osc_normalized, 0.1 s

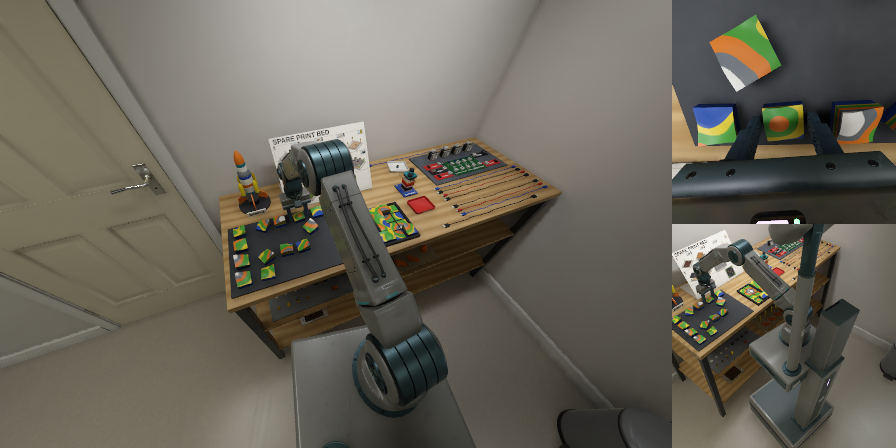R 662 165 30, 0 -1 -100, -21 98 -1, 55. Base. Camera 0 135 715, 64 -13 -75, -19 -98 0

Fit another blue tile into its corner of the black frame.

[0.000, -0.003, 0.000, 0.000, 0.000, 0.000, 0.86, 0.000, 0.000, 0.000]
